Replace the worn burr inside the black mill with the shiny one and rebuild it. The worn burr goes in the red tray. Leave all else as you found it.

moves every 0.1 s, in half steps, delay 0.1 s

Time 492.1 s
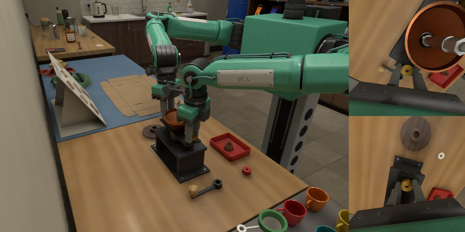C529 R495609443503600494575502567027e482541538 L515610408498600506575498566027e599539365

R499498503506616493500 L501498502497612508500e497514499
R501498502506616493500 L502498504495614509500
R501498502505616491500 L502498504495614509500e499512498
R502498504505616491500 L502498504497612508500
R502498504505616491500 L502498504497612510500e501512497
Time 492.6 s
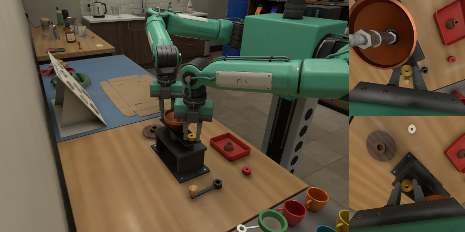C529 R495609443501600495594497466027e483537537 L515610408500600505594502466027e599542365

R501498502503616490500 L502498504497614510500
R501498502503618490500e505486496 L501498502497616510500e502514495
R503498501503616490500 L501498502499614509500
R503498501503614492500 L501498502499612509500e503512497
R503498501503608492500 L501498502499606507500
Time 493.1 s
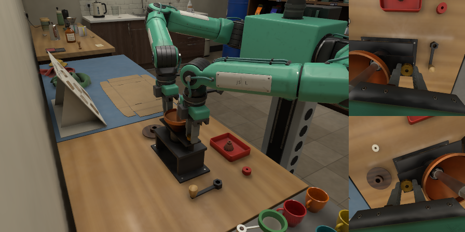C529 R495609443502600496516495401027e484533536 L515610409498600504515505401027e599545364

R503498501500568496500 L501498502500566504500
R503498501499524498500 L501498502502524504500
R503498501499504498500 L501498502501504502500
hold
hold
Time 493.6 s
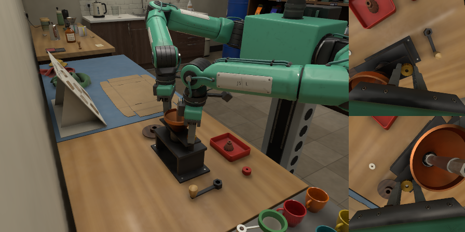C529 R495609443503600495485496401027e484532536 L515610409498600504485504401027e599546364

R503498501497500499510 L503498501501500502510
R503498501497500499506 L503498501501500502506
hold
R501498502500500500500
R501496502500496500500 L501498502502498499500
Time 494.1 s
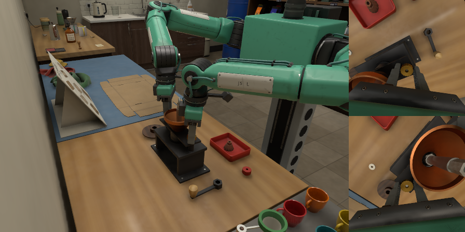C529 R495609443503600495485495401033e484532537 L515610409497600505485504401033e600546364

R501490502496486500500 L503490501504486500500
R502482504488470498500 L504482498510470503500
R500482506487438501500 L506482498511438500500e516496491
R499488507487408505500 L506490498513408495500e509490496
R498494505489396509500 L503494497511394491500e507494497
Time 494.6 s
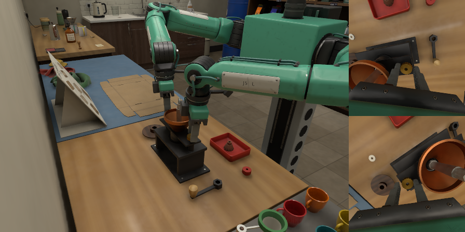C529 R495606443506599489530488405033e483534542 L516607408494599511529512405033e603545362

R498500505489394511507 L501498497509394490507
R501498502490394513500e496516502 L500498500508394488500e499490503
R503500503491392515500 L503498501508392488500
R503496501491392515500 L503496503508394488500
R501498502493394514500 L503498503508394488500e495488504
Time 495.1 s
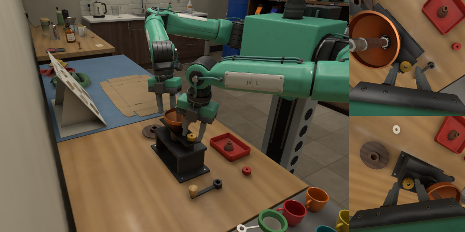C529 R495606444507599488597490476040e482539543 L516607408493599512597510476040e604543362

R501498502493394514500 L501498502507394486500
R501500502493394514500 L501498502507394486500e495488504
R501498502492394512500 L503498501507394486500
R501498502492394512500e499510498 L503498501508394488500e494484507
R501498502491394515500 L503500501508394488500
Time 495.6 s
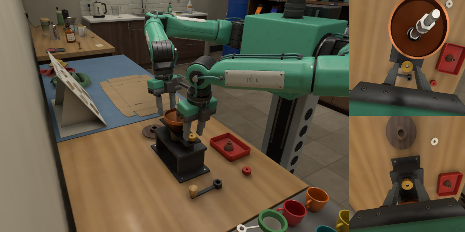C529 R494606444507599488572503569040e481543544 L516607408493599513572496569040e604538363

R503496501491394515500 L501496502507394486500
R503498501493394514500 L501498502507394486500e492484507
R501500502493394514500 L501498502508394488500
R501500502493394514500 L503498501508392488500e496482506
R503498501493394514500 L503500501508394488500
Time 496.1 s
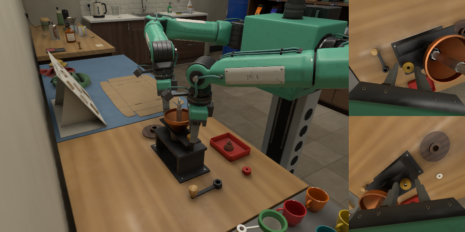C529 R494606444506599488480513597040e481546544 L516607408493599512480486597040e604533364

R504500498493392514500e500508494 L502500504507394486500e491482510
R505504496492392512500 L500502504507394486500
R504508498492394512500 L498506505508392488500e489484511
R502512499493400514500 L500512504508398488500
R502510499494426511500 L502510504505426491500
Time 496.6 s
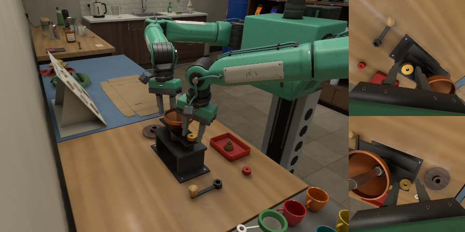C529 R495608443507599488407510535040e481549543 L516609408493599512407489535040e602528366

R501506497496454506460 L502506504502454495460
R502502499499478503500 L503502503501478497500
hold
hold
R496500502500510500500 L505498502500510500500
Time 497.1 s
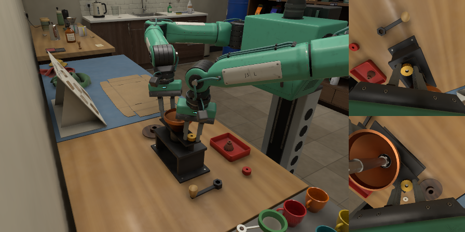C529 R496609443507599488401509513027e481550543 L515610409493599512401491513027e601528367

R496500502505550496500e501490493 L503498503495548504500e494508500
R499500503512592493500 L503500503490590506500
R499500503513610490500 L501500502488610507500e490514502
R499500503511614491500 L503500501488616507500
R499500503512618493500 L501500502488618507500
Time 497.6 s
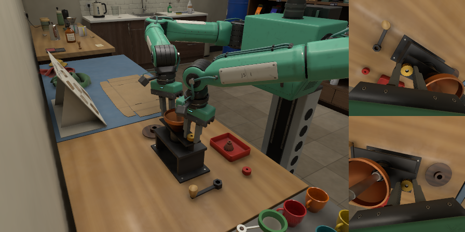C529 R496609443504600492438509578028e481547540 L515610409497600508439492579027e599530367

R499500503510618494500 L501500502490616506500e493520499
R499500503509616494500 L501500502494614507500
R499500503504616494500e501488493 L501498502496614506500e498518496
R499500503504616494500 L503498501496614506500
R499500503504616494500 L501498502496612506500e498520496
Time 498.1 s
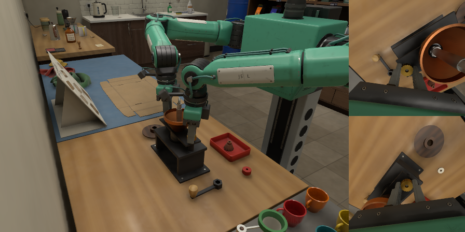C529 R495609443503600495540504592027e482544538 L515610409497600506541496591027e599535366

R499500503506616493500 L501498502496614506500
R499500503506616493500 L501498502494614507500e497514499
R501498502506616493500e503486492 L501500502495612509500
R501498502506616493500 L501498502495614509500
R501498502505616491500 L501498502495614509500e499512498
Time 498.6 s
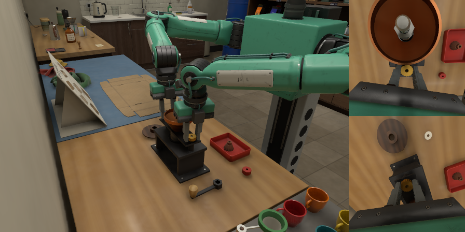C529 R495609443502600495600499510027e482541538 L515610409499600506600501508027e599539365

R501498502505618491500 L501498502495614509500
R501498502505618491500 L501498502497614510500
R501498502503616490500e503488497 L501498502497614510500e502516495
R501498502503616490500 L501498502497614510500
R501498502503618490500 L501498502499614509500e503512497
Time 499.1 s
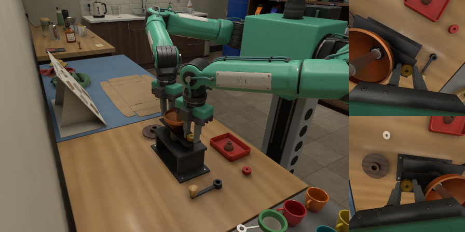C529 R495609443502600495556495417027e483537537 L515610409499600504555504416027e599542365

R501498502503618492500 L501498502499614507500
R503498501501608493500 L501498502499606507500e501514497
R503498501500568496500 L501498502500568506500
R503498501501524497500
L501498502501504502500
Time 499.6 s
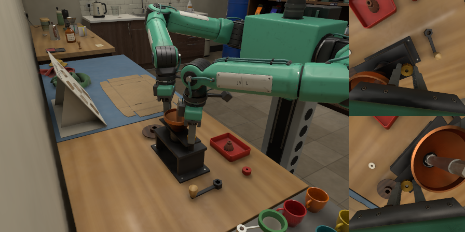C529 R495609443503600495485496401027e484534537 L515610409498600504485504401027e599544364

hold
R501498502500500500510 L501498502501500502510
R503498501500500500506 L501498502501500502506
hold
hold
